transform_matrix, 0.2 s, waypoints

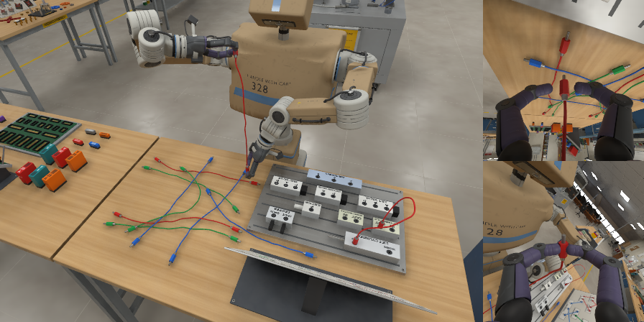R 310 -67 528, -56 80 -19, 56 54 63, 7, tips 0 -12 130, 0 11 129. L 336 -42 74, 11 -41 -91, 95 30 -2, 31, tips 0 24 130, 0 -24 131. Base. Camera 1088 250 871, -68 -28 -68, -35 94 -4
right matrix: -0.612 0.557 -0.561 0.310 -0.248 0.539 0.805 -0.067 0.751 0.632 -0.192 0.528; gripper: 0.007; thumb: 0.000 -0.012 0.130; index: 0.000 0.011 0.129
left matrix: -0.282 0.952 0.115 0.336 0.862 0.304 -0.406 -0.042 -0.421 -0.016 -0.907 0.074; gripper: 0.031; thumb: 0.000 0.024 0.130; index: 0.000 -0.024 0.131
base: 0.000 0.000 0.000

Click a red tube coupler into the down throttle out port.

right matrix: -0.612 0.559 -0.560 0.310 -0.240 0.543 0.805 -0.066 0.754 0.626 -0.198 0.528; gripper: 0.000; thumb: 0.000 0.000 0.123; index: 0.000 -0.013 0.107
left matrix: -0.282 0.952 0.116 0.337 0.861 0.304 -0.407 -0.043 -0.422 -0.015 -0.906 0.077; gripper: 0.019; thumb: 0.000 0.018 0.130; index: 0.000 -0.019 0.131
base: 0.000 0.000 -0.001
